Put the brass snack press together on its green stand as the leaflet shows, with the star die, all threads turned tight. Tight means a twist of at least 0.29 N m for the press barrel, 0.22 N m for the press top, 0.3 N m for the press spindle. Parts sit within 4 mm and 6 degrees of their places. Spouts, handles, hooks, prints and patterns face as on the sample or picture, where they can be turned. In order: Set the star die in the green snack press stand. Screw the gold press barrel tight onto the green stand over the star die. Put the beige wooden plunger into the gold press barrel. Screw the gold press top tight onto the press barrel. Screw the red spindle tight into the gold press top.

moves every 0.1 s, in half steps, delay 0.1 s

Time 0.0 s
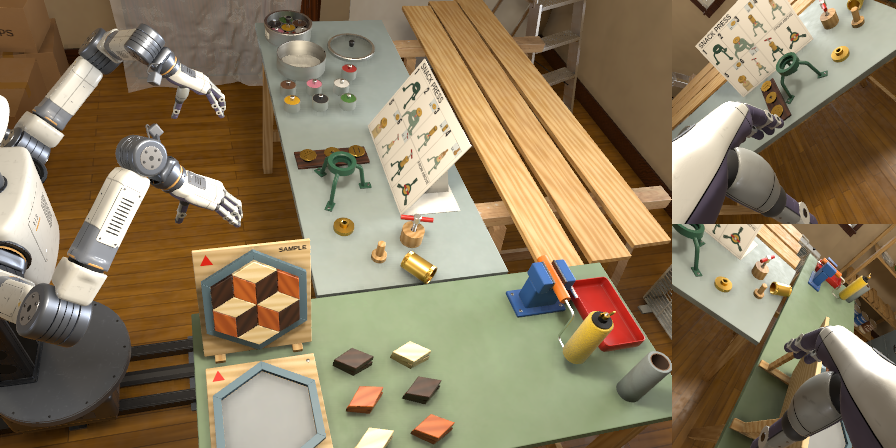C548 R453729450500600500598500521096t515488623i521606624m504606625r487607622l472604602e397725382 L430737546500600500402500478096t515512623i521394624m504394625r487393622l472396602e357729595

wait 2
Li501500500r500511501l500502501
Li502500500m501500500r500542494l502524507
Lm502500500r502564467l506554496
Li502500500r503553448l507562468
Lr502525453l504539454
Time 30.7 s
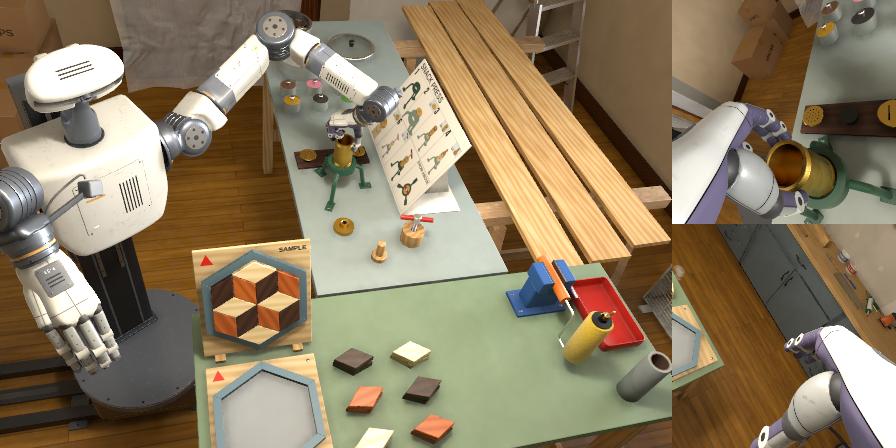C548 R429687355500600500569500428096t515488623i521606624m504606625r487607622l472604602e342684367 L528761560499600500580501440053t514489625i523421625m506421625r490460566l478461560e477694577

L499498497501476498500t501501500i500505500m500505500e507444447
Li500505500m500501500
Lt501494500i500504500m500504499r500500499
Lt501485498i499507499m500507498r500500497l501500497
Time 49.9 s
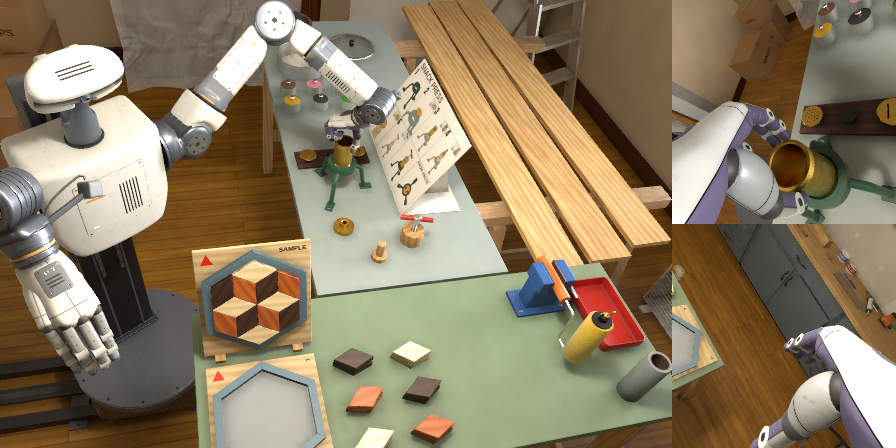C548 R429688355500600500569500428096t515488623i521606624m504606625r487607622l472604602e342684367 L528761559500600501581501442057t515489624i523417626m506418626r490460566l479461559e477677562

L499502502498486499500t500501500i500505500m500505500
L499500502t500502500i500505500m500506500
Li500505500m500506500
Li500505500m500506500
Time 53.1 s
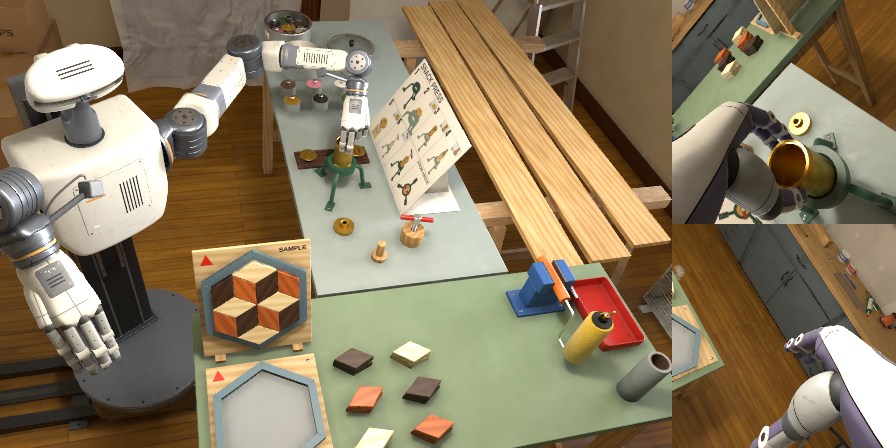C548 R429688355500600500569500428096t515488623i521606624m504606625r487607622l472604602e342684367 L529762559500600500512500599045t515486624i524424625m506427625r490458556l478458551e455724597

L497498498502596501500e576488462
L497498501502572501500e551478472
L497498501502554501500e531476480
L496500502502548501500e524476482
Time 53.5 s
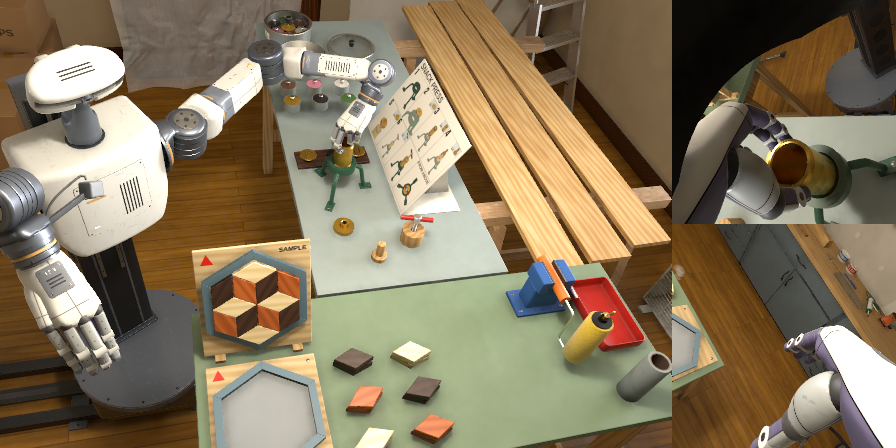C548 R429688355500600500569500428096t515488623i521606624m504606625r487607622l472604602e342684367 L529762558500600499567500574045t520486624i523424625m505428625r490458556l478458551e470722590

L496500502502548501500t494466491r500499499l500500499e524466480
L495500504502550501500e520450477
L495500504502552501500t490466491m502514495e520442475
L497500505500554500500e517448475
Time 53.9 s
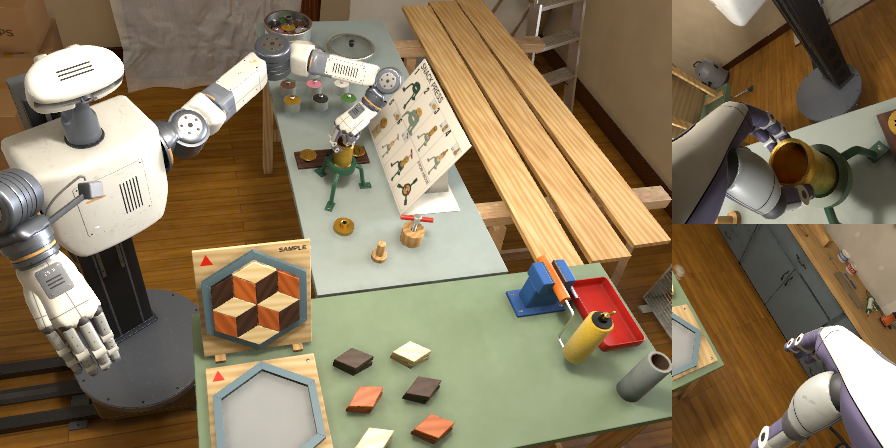C548 R429688355500600500569500428096t515488623i521606624m504606625r487607622l472604602e342684367 L529762558500600500588500548044t524486624i523424625m504429625r490457555l478458551e475715586

L497500505500552500500t487466491e514454476
L497500505503542499500t485466491e511466481
L497500505503524499500t483466491
hold
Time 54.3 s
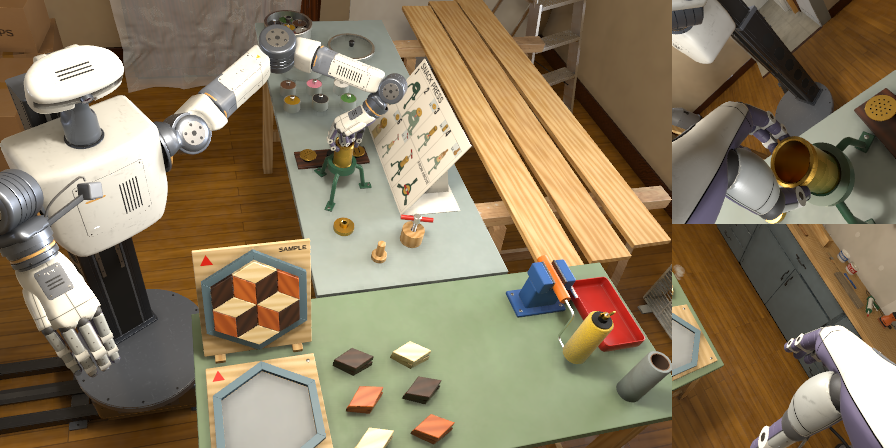C548 R429688354500600500569500428096t515488623i521606624m504606625r487607622l472604602e342684367 L529762557500600500598500520043t519486624i523424625m505430625r490457555l478458551e478706581

hold
L498498513t501471493i499519496
Lt501484497i500511498m501506498
Lt506503501i500501500m499500500
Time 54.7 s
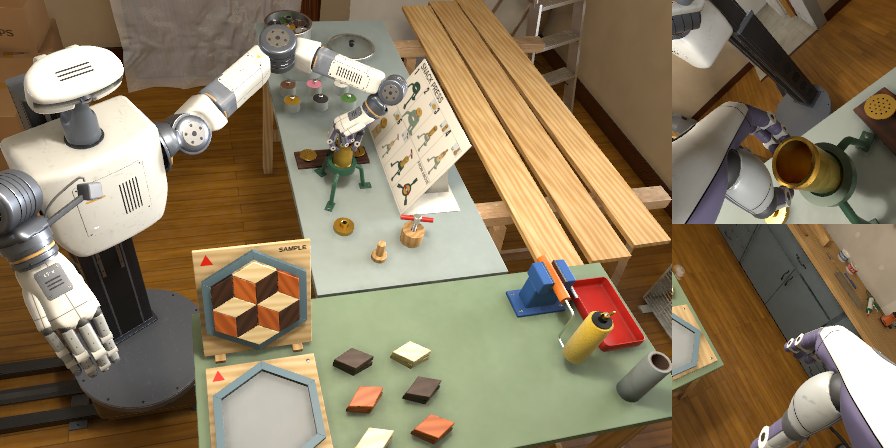C548 R429688354500600500569500428096t515488623i521606624m504606625r487607622l472604602e342684367 L528762557499600499598501518034t503478622i523425625m506432625r490457555l478458551e478706581

L499496516t505507501i500497500m500497500
Lt505508501i500495500m500495500
L500484510503496499500t507511501i500490500m501487500r500501502l500501501e495482497
L502456501501484498500t509511501i500488500m501483500r500502504l500501503e492460490
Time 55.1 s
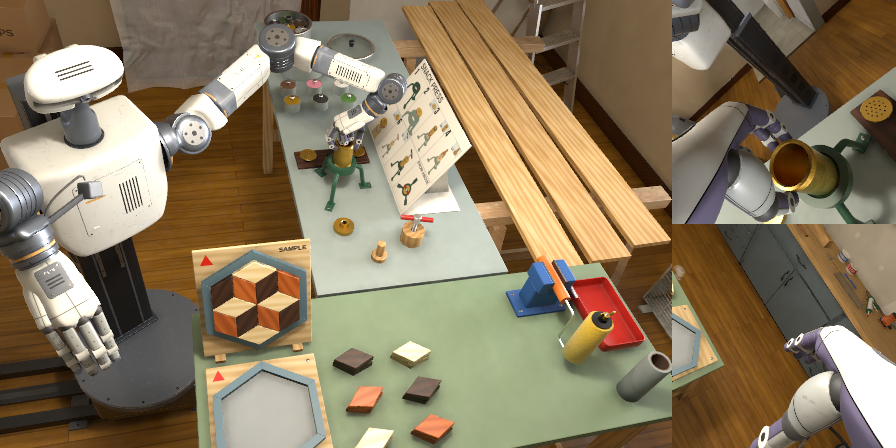C548 R429688355500600500569500428096t515488623i521606624m504606625r487607622l472604602e342684367 L528761558499600500598501517048t506487623i523421625m505426625r490457555l478458551e478705581

L509440480501474498500t508498501i500505500m501499500r500503510l501502509e500458483
L523452445500470500500t505496501i500505500m501501500e519488479
L536476418500466500500t502483499i500507500m500510499r500501505l501501505e536512476
L545500409500466500500t500496500i500503500m500503500r500500502l500500502e541528475
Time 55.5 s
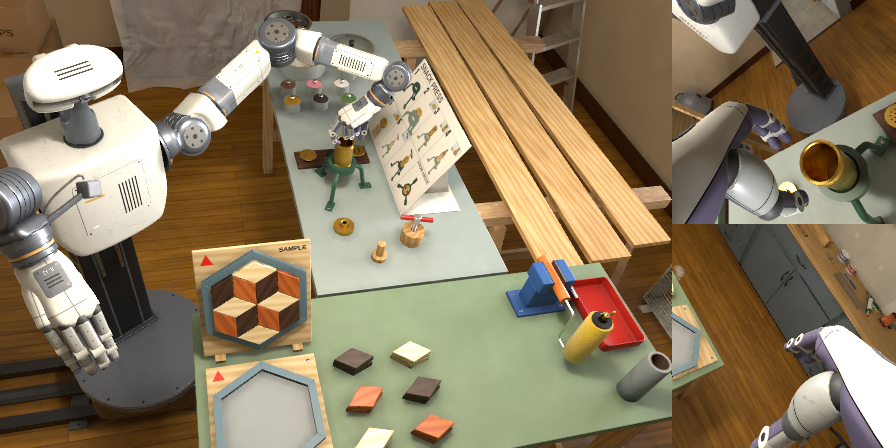C548 R428688355500600500569500428096t515488623i521606624m504606625r487607622l472604602e342684367 L531751551500600500594500535053t515488625i523420625m506420625r490460565l479461559e479700578

L545512409500466500500t500496500i500505500m500505500e542532473
L540520409500466500500t500498500i500505500m500504500e544532472
L539522408500464500500i500505500m500504500e537524470
L540528409498464499500t500496500e534508465
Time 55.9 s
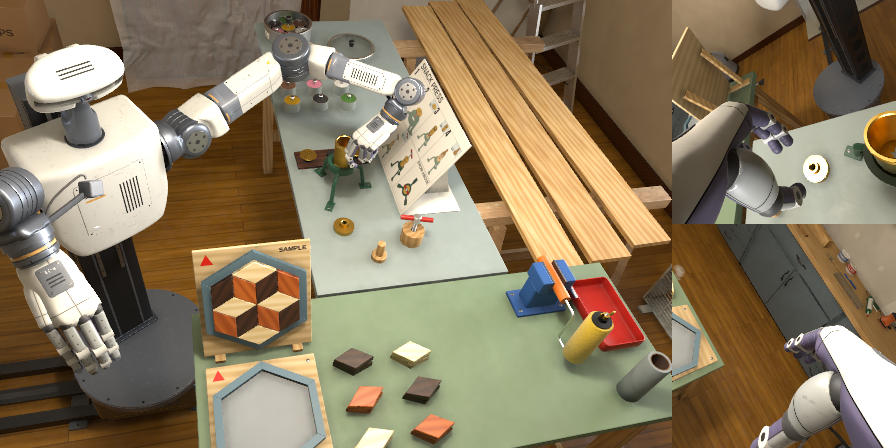C548 R429687355500600500569500428096t515488623i521606624m504606625r487607622l472604602e342684367 L540754532499600501582500557041t515481624i523425625m506426625r490460566l478461560e488706572

L542532410499466497500t501485497i499508498m500507498r500499498l501500498e530494460
L542536413499466497500t500498500i500502500m500502500r499500500l501500500e529488457
L540542413498466499500t500502500i500499500m500499500r500500501e530502460
L539546415498466499500l500500501e529518464
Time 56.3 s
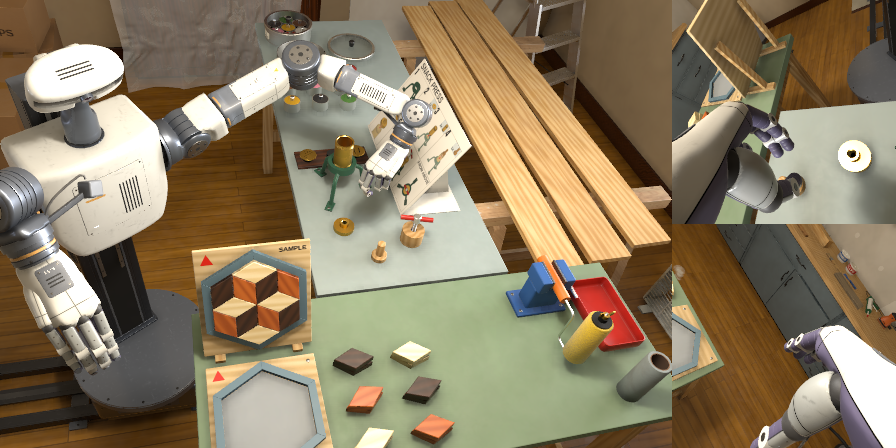C548 R429687355500600500569500428096t515488623i521606624m504606625r487607622l472604602e342684367 L549761513499600500565500576027t515473623i523431625m506431624r490460565l479461559e495705564

L538552419499466497500t500504501e530528467
L536560425499464497500e524520468
L528566441499468497500
L515564467499474497500
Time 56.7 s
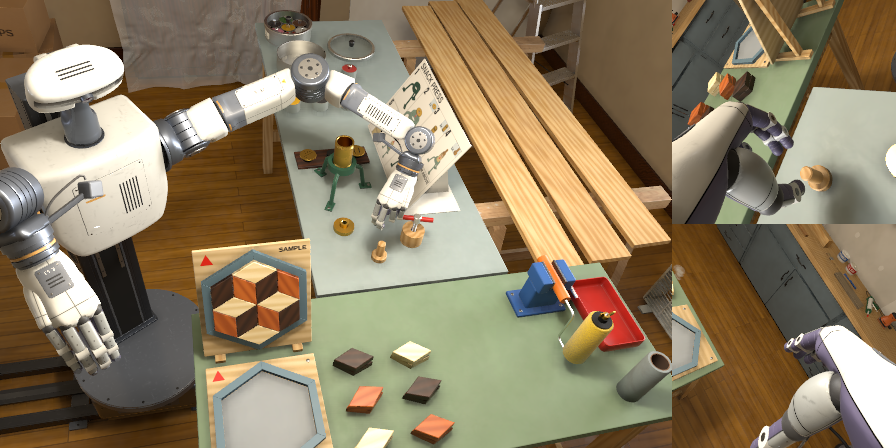C548 R429688355500600500569500428096t515488623i521606624m504606625r487607622l472604602e342684367 L556772497499600500544500590036t515479624i523428625m506427625r490460566l479461560e501709556

L505550486498482499500
L501526498
hold
hold
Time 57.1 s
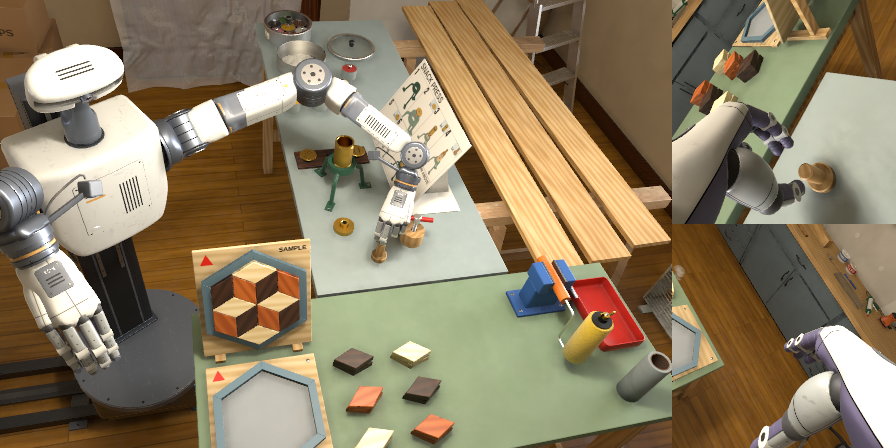C548 R429687355500600500569500428096t515488623i521606624m504606625r487607622l472604602e342684367 L557780494499600500535500594036t515479625i523428625m506427625r490460566l479461560e502711554

hold
L500528500
L500552500
L500554500
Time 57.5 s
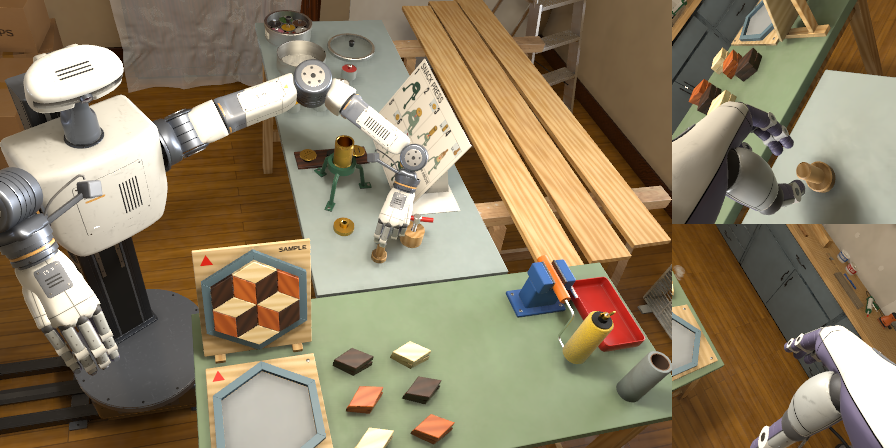C548 R428688355500600500569500428096t515488623i521606624m504606625r487607622l472604602e342684367 L557784494500600500535500594036t515479625i523428625m506427625r490460566l479461560e502712554

L501538498t500494500i500504500m500504500
L500520500
L500508500t500494500i500504500m500504500
Lt500495500i500504500m500504500
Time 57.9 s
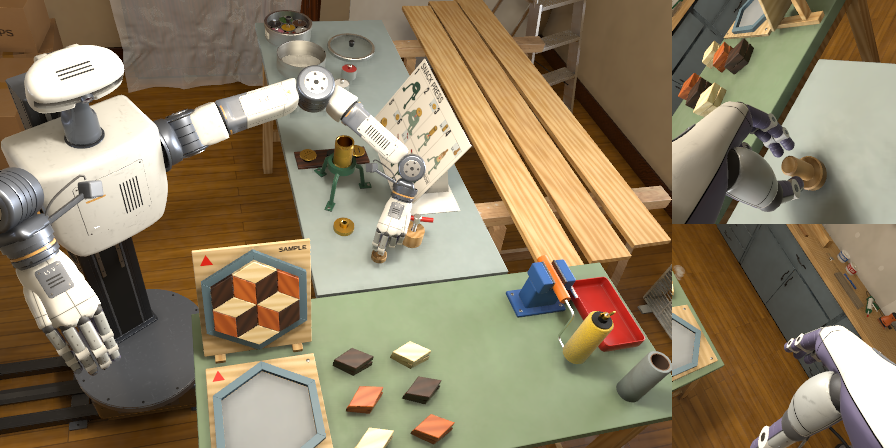C548 R429688355500600500569500428096t515488623i521606624m504606625r487607622l472604602e342684367 L557791494500600500535500594028t515474625i523431625m506431625r490460566l479461560e504714553

Lt500495500i500504500m500504500
Lt500495500i500504500m500504500
Lt500495500i500504500m500504500
Lt500495499i500504500m500504500
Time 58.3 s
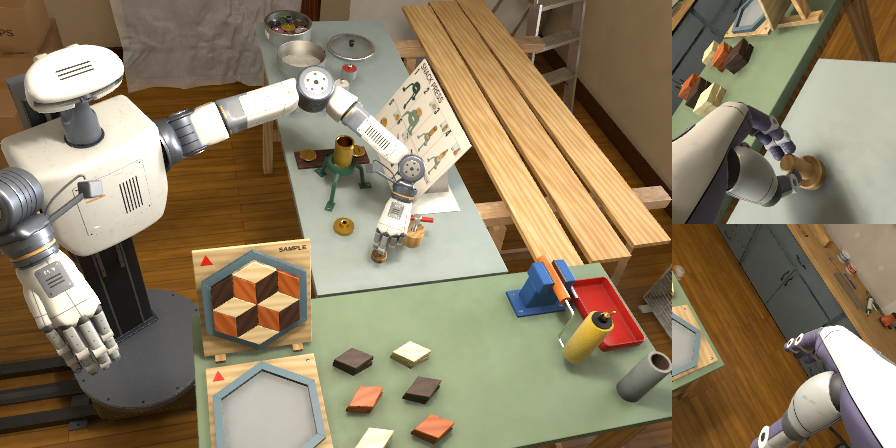C548 R429688355500600500569500428096t515488623i521606624m504606625r487607622l472604602e342684367 L557791494500600500535500594018t515469625i523435625m506435625r490460566l479461560e504714553

Lt500500499i500505500m500504500
Lt500496499i500501500m500501500
Lt501490497i500503499m500502499r500500498l500500498
L500494500500498500500t501483495i499504498m500504498r500500497
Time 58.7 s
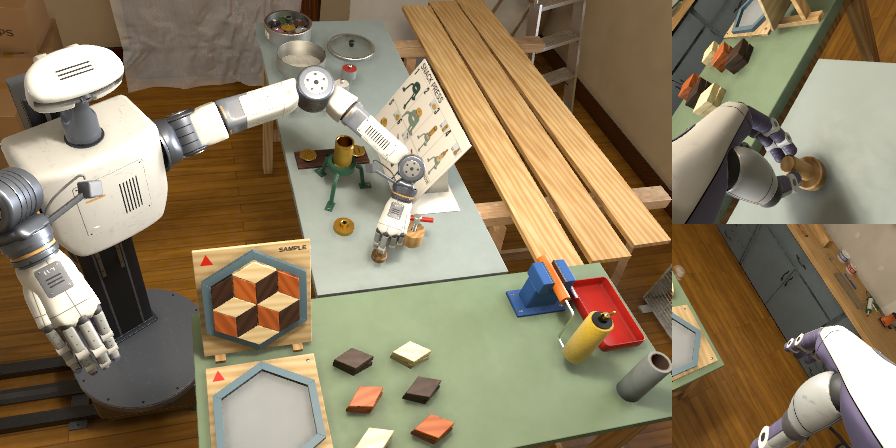C548 R429688355500600500569500428096t515488623i521606624m504606625r487607622l472604602e342684367 L557791494500600500535500594016t515469625i524438626m506437625r490460566l479461560e504714553

L498462503500492500500i499506497m500505497l501500497
L495426511500486500500i499507498m500507497r500500497
L488402525500482500500t501487496r500500497l501499497e465510566
L480398540500478500500e459542578
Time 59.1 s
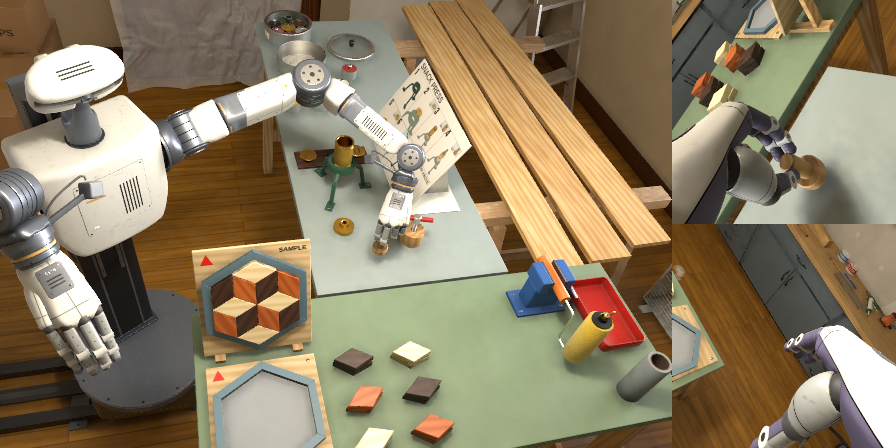C548 R429688355500600500569500428096t515488623i521606624m504606625r487607622l472604602e342684367 L557781495500600500528500596014t515466624i524437625m507437625r490460563l479461557e501713557

L477402552502478501500r500500497l500500498e458582576
L474410560502478501500r500500497l500500498e464608553
L470418572502476501500
L467424577500478500500t502487496r499499497l500499498
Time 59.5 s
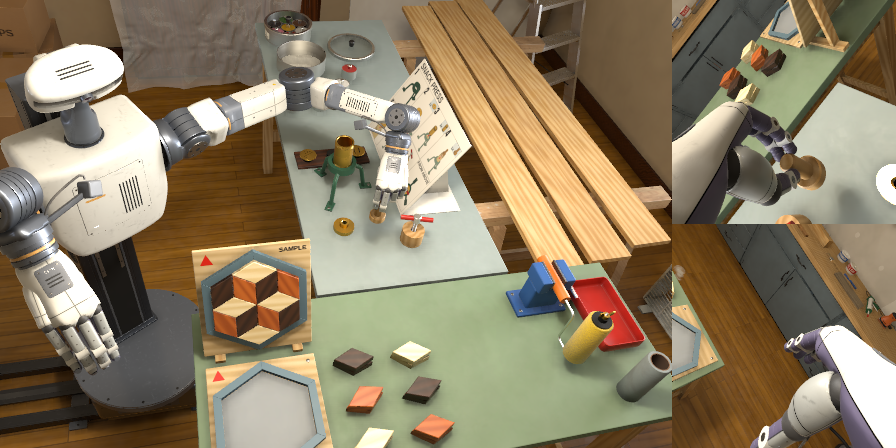C548 R429688355500600500569500428096t515488623i521606624m504606625r487607622l472604602e342684367 L552761507500600500512500599014t515466624i524437625m507437625r491460559l479460554e493729572

L463428583502478501500
L460434587502478501500
L459440593502476501500r500499499l500499499
L460446594502478501500e479522513
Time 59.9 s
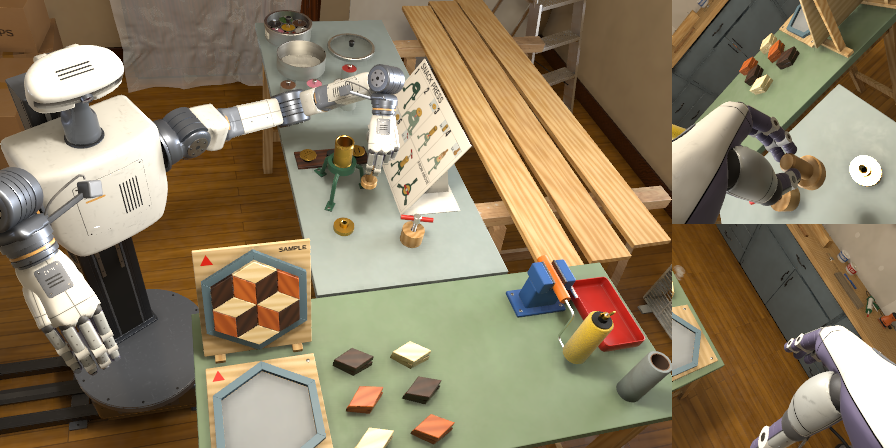C548 R429688355500600500569500428096t515488623i521606624m504606625r487607622l472604602e342684367 L544746524501600500495500600014t516466624i524437625m507437625r490459557l478459552e489747574

L462456588502480501500e473502525
L464464582502482501500r500498499e464486538
L463472579502484501500e453478548
L463478583502484501500e442476553
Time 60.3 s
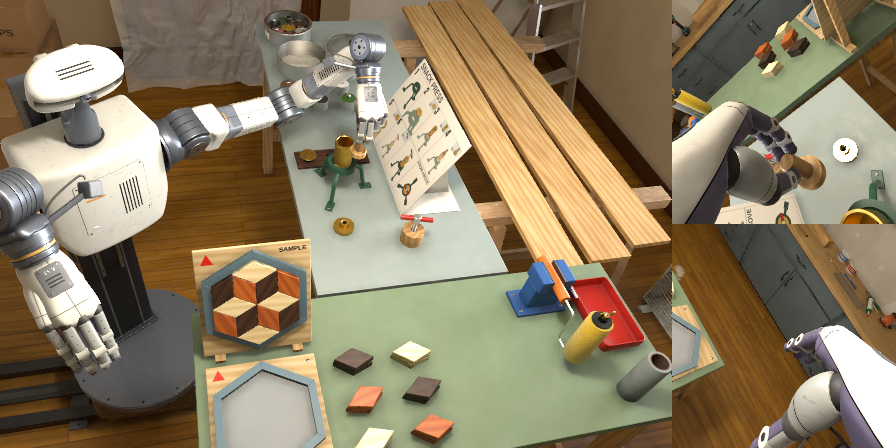C548 R429688355500600500569500428096t515488623i521606624m504606625r487607622l472604602e342684367 L536738542500600500480501598014t516466624i524437625m507437625r490458556l478458551e483750578

L464490582502482501500e441484547
L469512566502484501500e449506533
L481530543500488500500e460520519
L491526520500492500500
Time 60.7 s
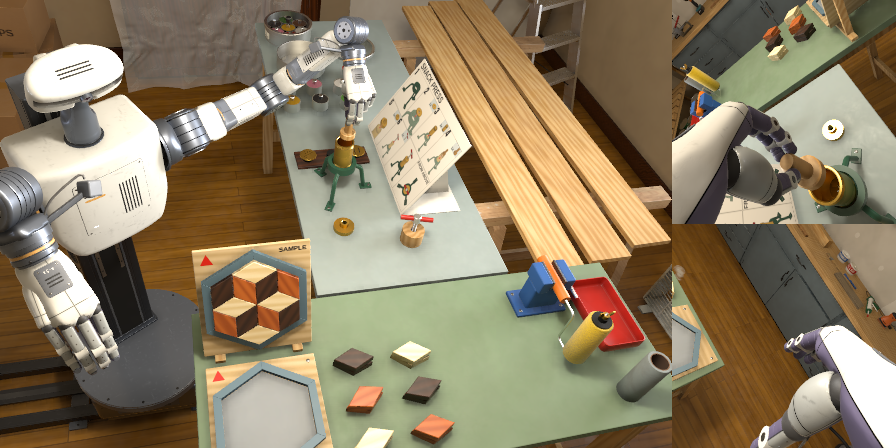C548 R428687355500600500569500428096t515488623i521606624m504606625r487607622l472604602e342684367 L529738557500600500468500595014t516466624i524437625m507437625r490457556l478458551e471748587

hold
hold
hold
hold
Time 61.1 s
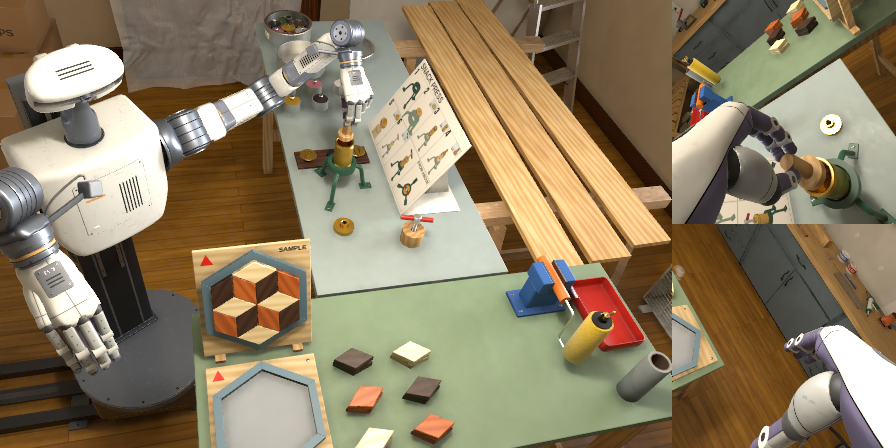C548 R429688355500600500569500428096t515488623i521606624m504606625r487607622l472604602e342684367 L528740559500600500466500594014t516466624i524437625m507437625r490457556l478458551e468750589

L502518504496500502500
L502534508492500502500
L502544508
L501544503
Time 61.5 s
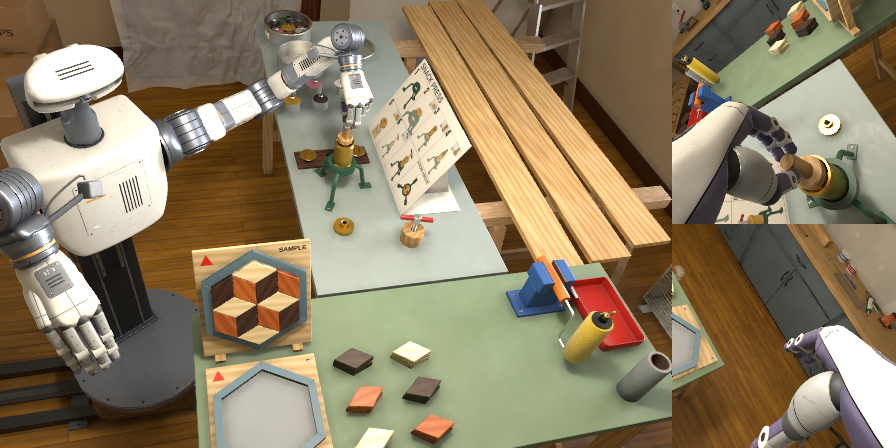C548 R429688355500600500569500428096t515488623i521606624m504606625r487607622l472604602e342684367 L528745560499600497465503594014t516466624i524437625m507437625r490457556l478458551e466752589

L500544500
L498540499i498508497
L500534500
L500528500t501490497i499506498m499505498
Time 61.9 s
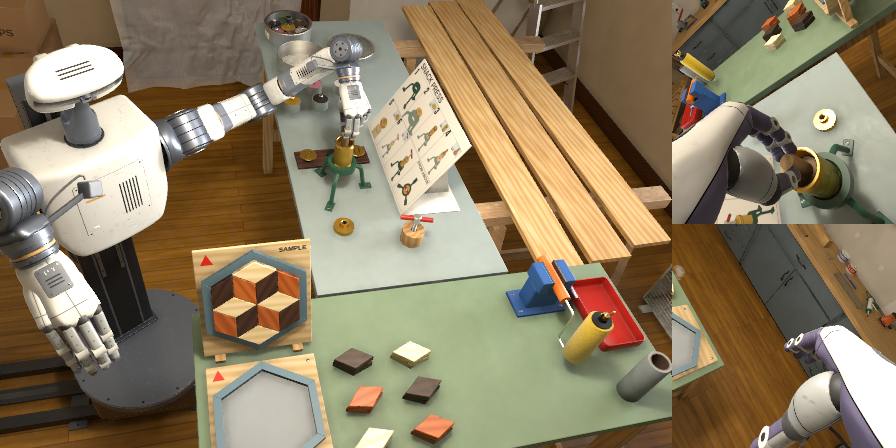C548 R429688355500600500569500428096t515488623i521606624m504606625r487607622l472604602e342684367 L528754560499600497466503594014t516466624i524437625m507437625r490457556l478458551e462757589

L500516500t500497499i500502499m500502499
L500506500t500501500i501499500m500499500
Lt500503500i500496500m501496500
L500500500t500504500i500495500m500495500
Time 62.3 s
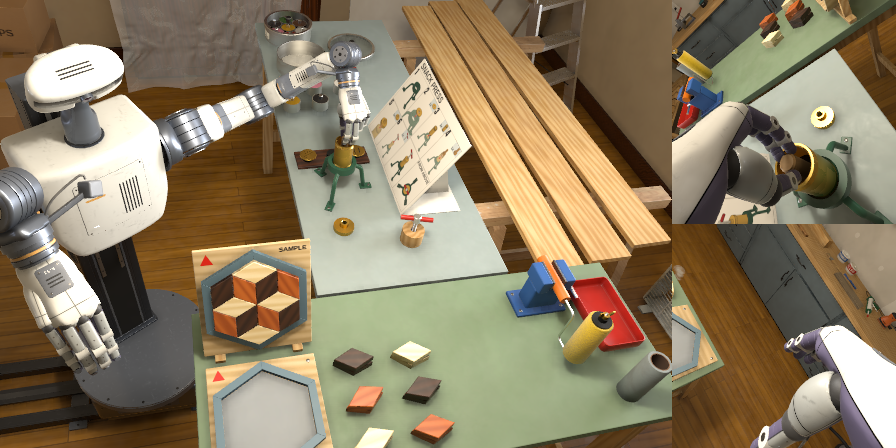C548 R429688355500600500569500428096t515488623i521606624m504606625r487607622l472604602e342684367 L529757560499600497466503594017t515468624i524436625m506436625r490457556l478458551e461759589

hold
Lt500504500m500499500r500502502l500501501
Lt500503500r500501504l501503503
Lr500501503l501502505
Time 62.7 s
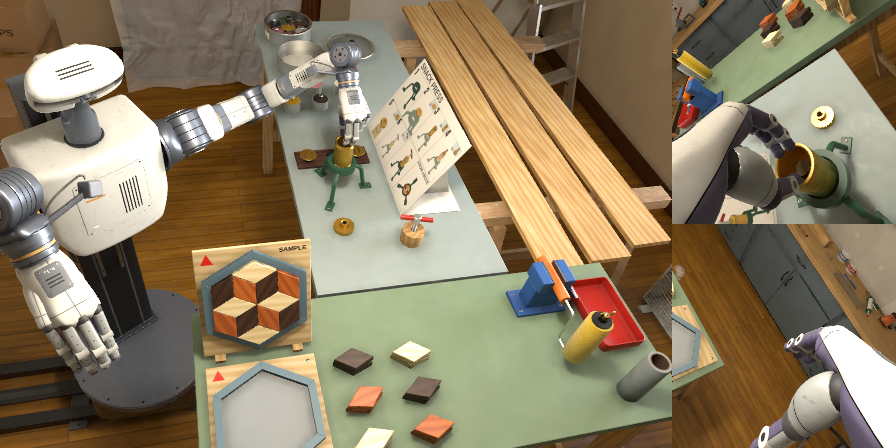C548 R429688355500600500569500428096t515488623i521606624m504606625r487607622l472604602e342684367 L529757560499600497466503594024t515472624i524432625m507432625r490458557l478459552e461759589

L500498500500498500500t500510500i500494500m500493500r500501506
L500488500500488500500t500520500i500482500m500481500l500500503
L500476500500476500500t500523500i500478500m500478500r500501505
L499470494499468502500r500500502l500500502e494492505
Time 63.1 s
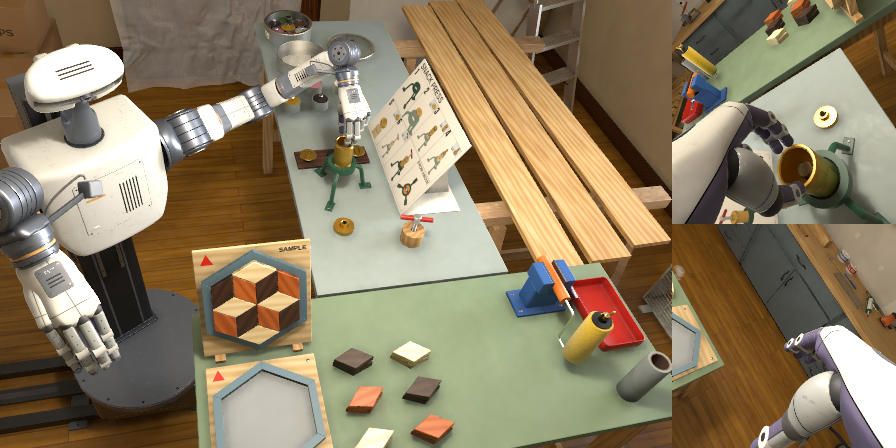C548 R429688355500600500569500428096t515488623i521606624m504606625r487607622l472604602e342684367 L529755560499600496460503592049t515485624i524421625m507421625r490460563l479461557e460759589

L500468490501464503500r500500502
L502474479502464501500l500500502
L505482472502462501500
L505496467500462500500
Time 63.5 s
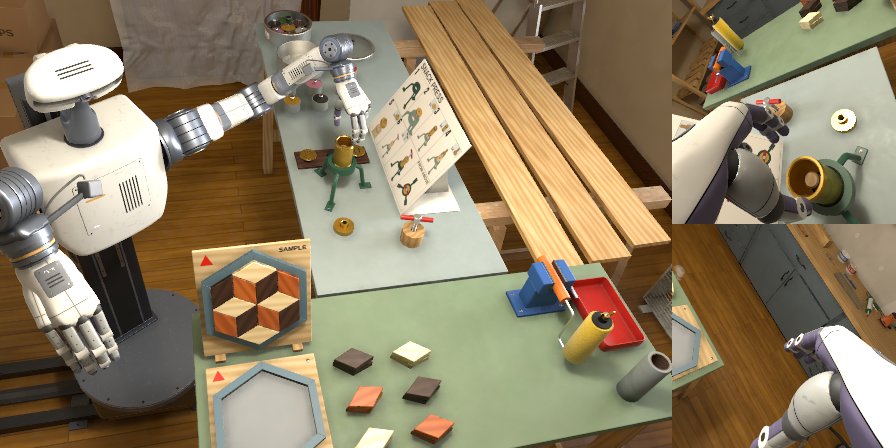C548 R429688355500600500569500428096t515488623i521606624m504606625r487607622l472604602e342684367 L529749557499600497438502578073t515497624i524409625m507410625r490460565l478461559e460758590

L504506466500462500500
L504514466502462501500
L503518468502462501500
L503520468500464500500
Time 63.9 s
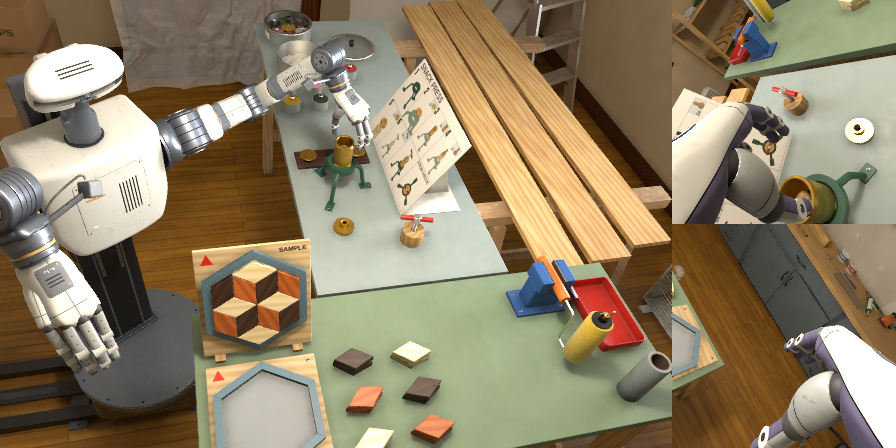C548 R429688355500600500569500428096t515488623i521606624m504606625r487607622l472604602e342684367 L530751550499600498418501558073t515498624i524409625m507410625r490460566l478461559e458758590

L504520469500464500500e492498504
L503522471499462502500e494492505
L502524472499462502500e498494503
L502524472502462501500e508506496
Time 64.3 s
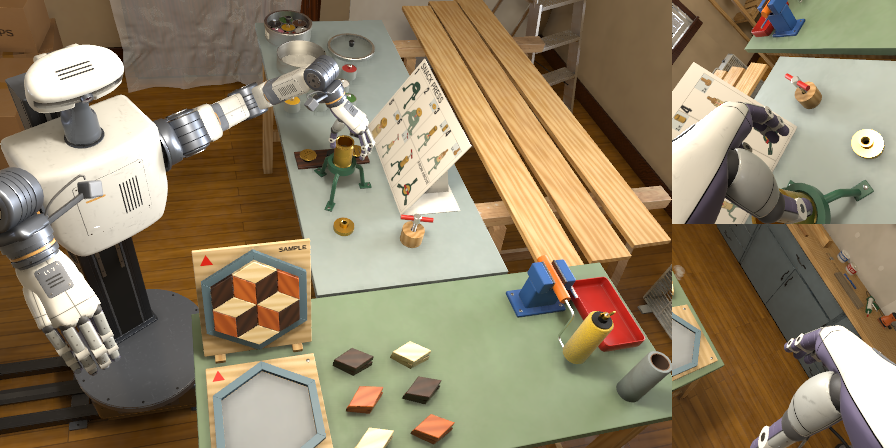C548 R429688355500600500569500428096t515488623i521606624m504606625r487607622l472604602e342684367 L530755543499600497406500534073t515498624i524409625m507410625r490460566l478461559e456758591

L504524473502462501500e517510490
L505526472500462500500e514504493
L504526473500464500500
L502526475502464501500
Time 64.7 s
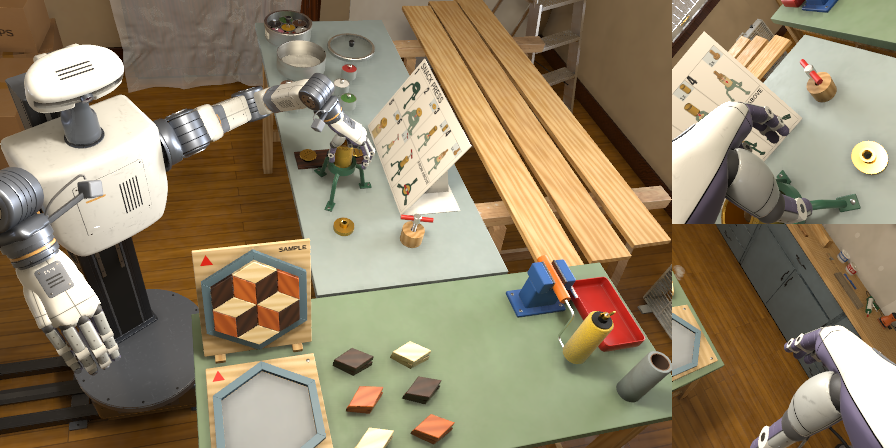C548 R429688355500600500569500428096t515488623i521606624m504606625r487607622l472604602e342684367 L531761538500600498400500507073t515498624i524409625m507410625r490460566l478461559e459759590

L502526475502462501500
L502528475502462501500
L502528475500462500500
L501530477500462500500
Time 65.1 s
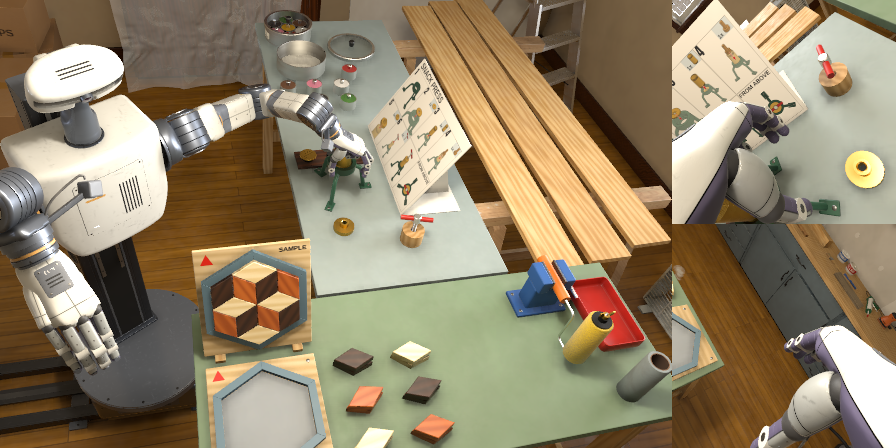C548 R429688355500600500569500428096t515488623i521606624m504606625r487607622l472604602e342684367 L532766533500600499402499479073t515498624i524409625m507410625r490460566l478461559e463756589

L503528478500462500500
L504528476501462503500
L504530476501462503500
L503530478500462500500e542464480
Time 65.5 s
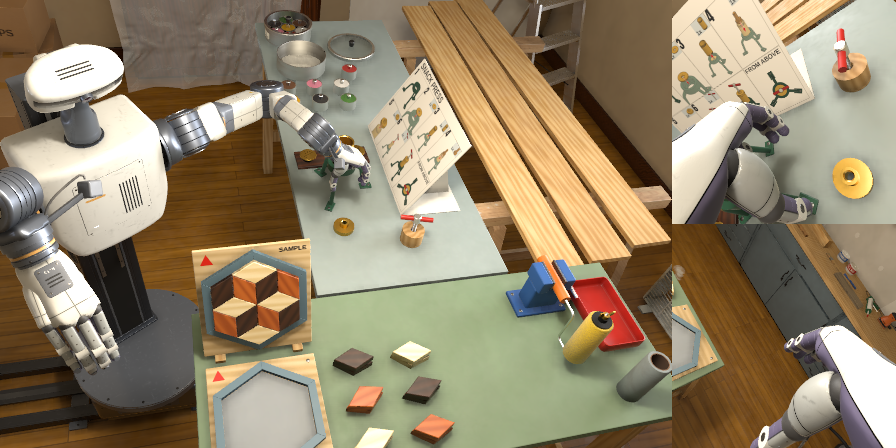C548 R429688355500600500569500428096t515488623i521606624m504606625r487607622l472604602e342684367 L532773528499600499412499453073t515498624i524409625m507410625r490460566l478461559e471750587

L502530479500462500500e541460482
L501532481500464500500
L502532482500464500500
L502532482502462501500
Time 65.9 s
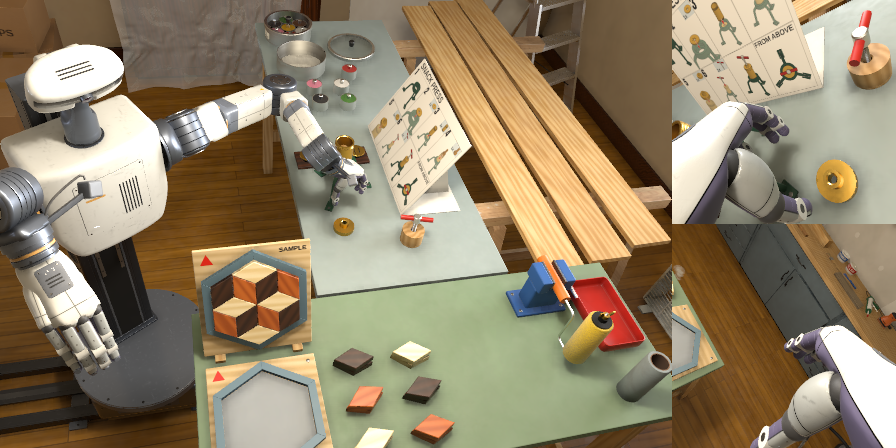C548 R429688355500600500569500428096t515488623i521606624m504606625r487607622l472604602e342684367 L533779524500600499428499431073t515498624i524409625m507410625r490460566l478461559e480743583

L502532482502462501500
L502534487500462500500
L501534488500462500500
L500534493500462500500
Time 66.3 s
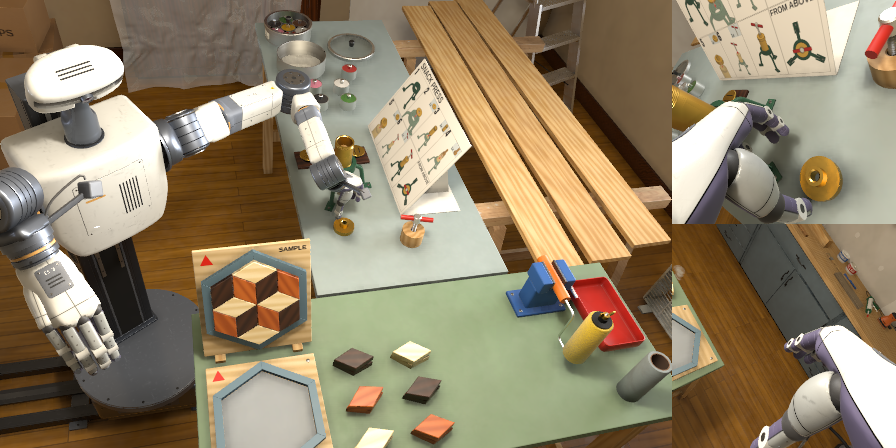C548 R429688355500600500569500428096t515488623i521606624m504606625r487607622l472604602e342684367 L533786520500600500450500414073t515498624i524409625m507410625r490460566l478461559e489735576

L501532496500464500500
L501526498500472500500
L500518500500482500500
Le505488489
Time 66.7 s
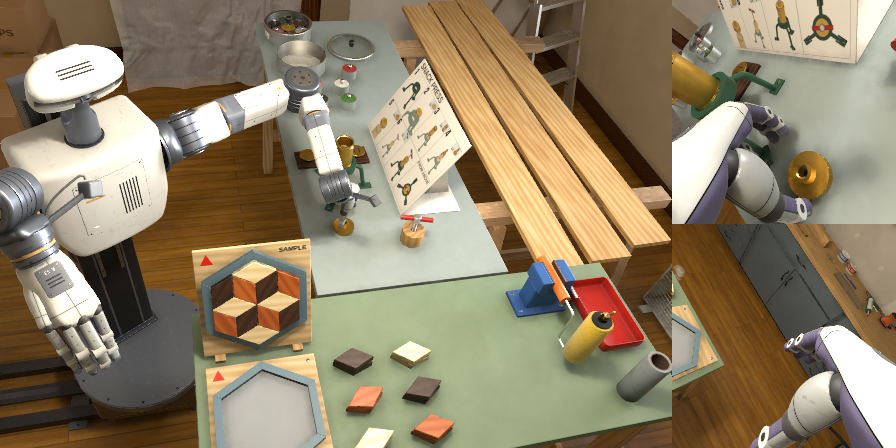C548 R429688355500600500569500428096t515488623i521606624m504606625r487607622l472604602e342684367 L533793519500600500471500404073t515498624i524409625m507410625r490460566l478461559e495728570

L500502500500498500500
hold
hold
L500526500
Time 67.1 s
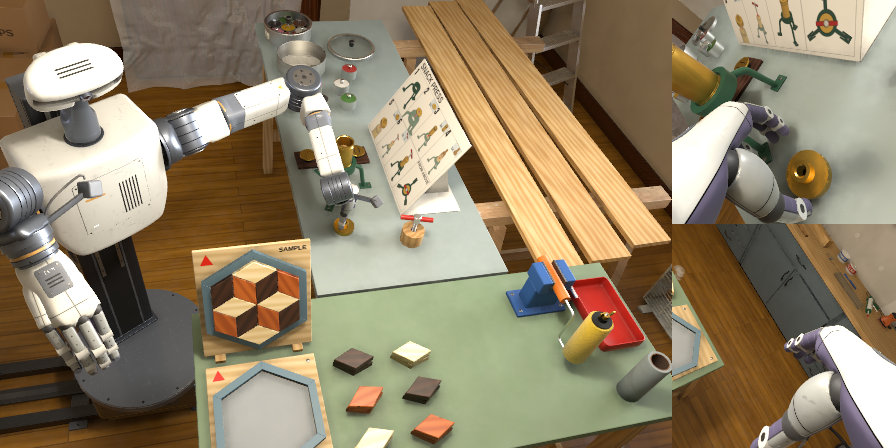C548 R429688355500600500569500428096t515488623i521606624m504606625r487607622l472604602e341683367 L533793520500600500473500404073t515498624i524409625m507410625r490460566l478461559e496726568

Re502500501 L498550499e511484483
L500552500e514476476
L500536500t500494500i500507500m499505500e512478479
L499520502e506490492
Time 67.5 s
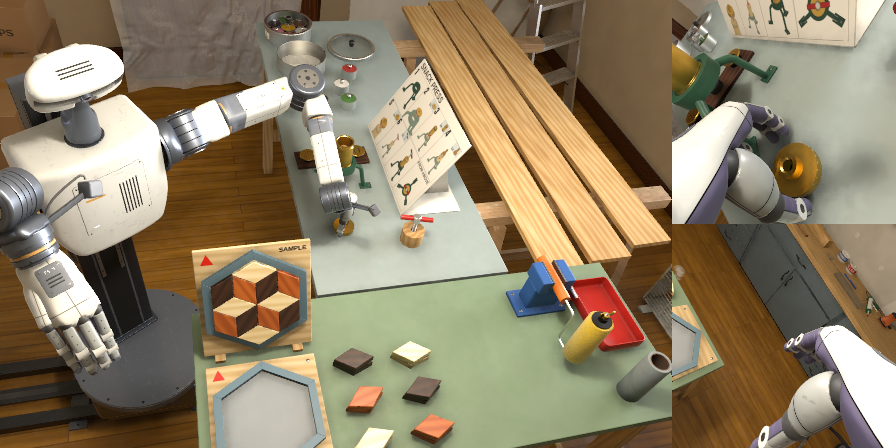C548 R429688355500600500569500428096t515488623i521606624m504606625r487607622l472604602e342684367 L533802519500600500473500404073t515498624i524409625m507410625r490460566l478461559e497723566

L500508500t500494500m500505500e502494497
Lt500495500i500506500m500505500
Lt500495500i500506500m500505500
Lt500500501i500506500m500505500
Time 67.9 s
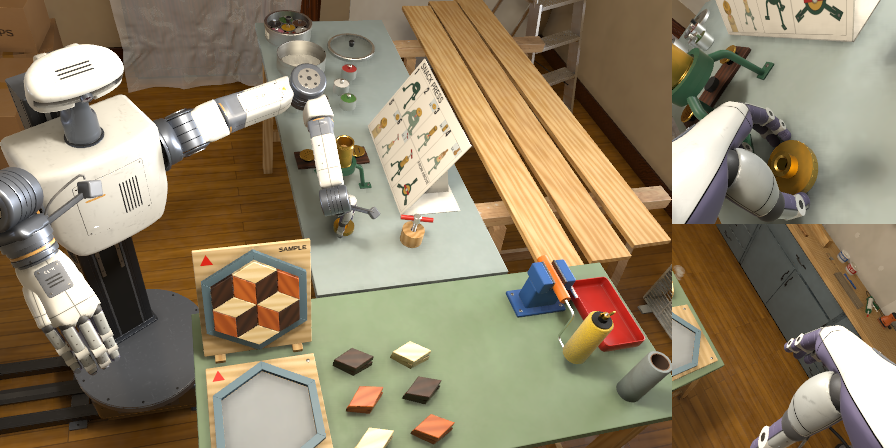C548 R429688355500600500569500428096t515488623i521606624m504606625r487607622l472604602e341684367 L533804520500600500473500404059t515491624i524418625m506417625r490460566l478461559e498722564

Lt500502500i500500501m500505500
Lm500504500
Li500501500m500500501
Lt501489499i499506499m500504499r500500499l501500499
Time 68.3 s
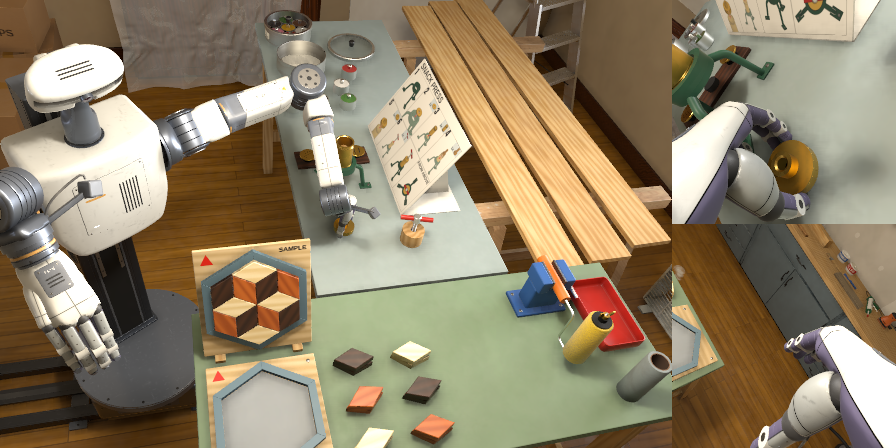C548 R429688355500600500569500428096t515488623i521606624m504606625r487607622l472604602e342684367 L533804520500600500473500404058t515493624i524419626m506421625r490460566l478461559e498722564

Lt501477498i499512498m500509498r500500497l501500497
Lt502469495i499515497m500514496
Li499515498r500500497
Lt502470494i498517497m500515496r500500497l501500498
Ll501499498
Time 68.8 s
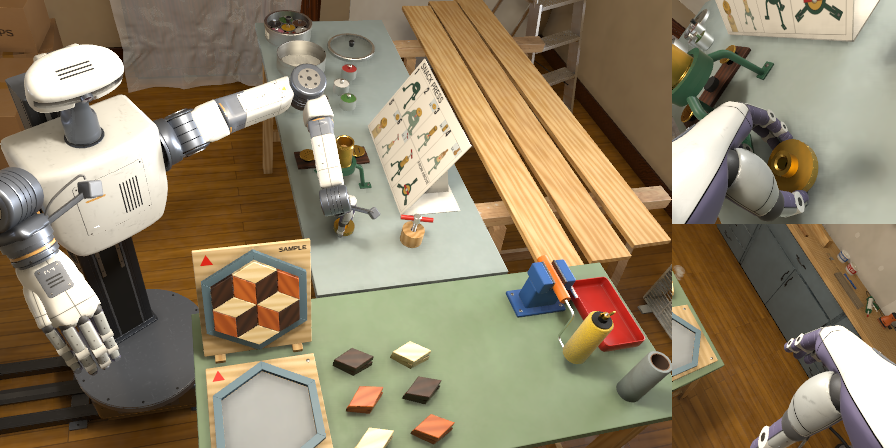C548 R429688355500600500569500428096t515488623i521606624m504606625r487607622l472604602e342684367 L533804520500600500473500404052t515489624i524422625m506422625r490460562l479461556e498722564

L500494500500498500500t502471495r500500497l500499498
L500472500500488500500r500500497l500500498
L499448502500478500500
L499430504500470500500r499499498l500499498
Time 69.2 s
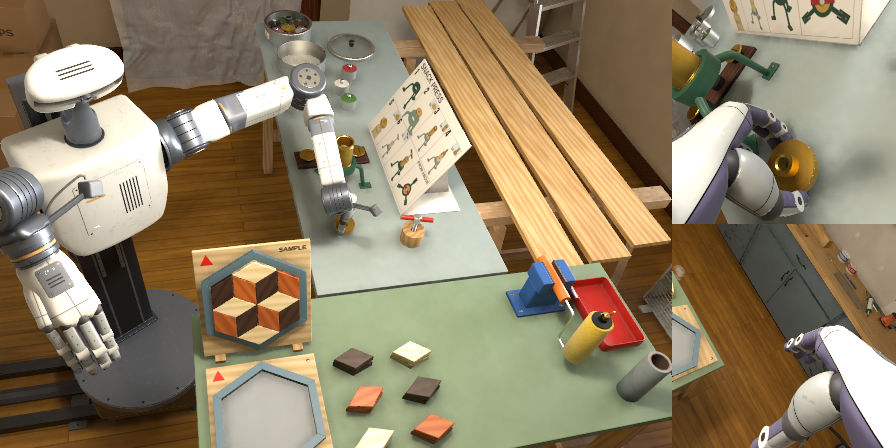C548 R429688355500600500569500428096t515488623i521606624m504606625r487607622l472604602e342684367 L533800520500600500478500402052t515489624i524422625m506422625r491460559l479460554e498722564

L499426509500466500500
L499432512500468500500
L498444511500472500500t503470494r500499498l500499499
L498450511502474501500e497474501
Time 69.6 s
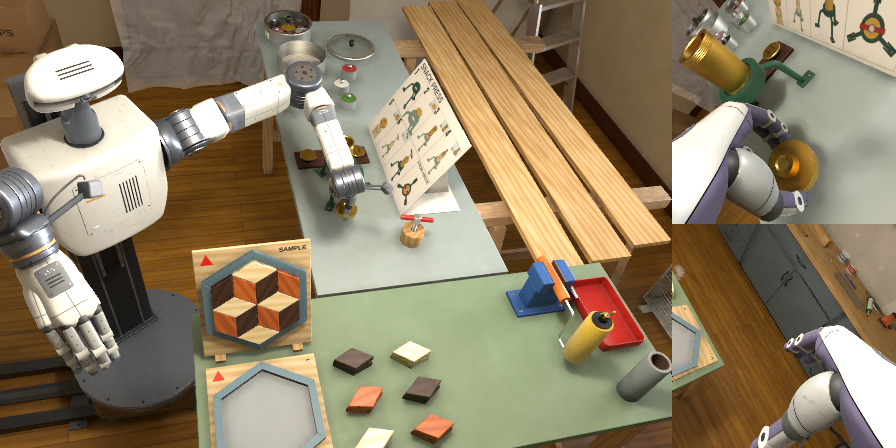C548 R429688355500600500569500428096t515488623i521606624m504606625r487607622l472604602e342684367 L533786522500600500501500400052t515489624i524422625m506423625r490459558l479459552e496722567

L499444516502472501500e495440494
L500434522500468500500r500498499l500500499e487428498
L497428529500464500500e479428503
L496430534500464500500e476430503
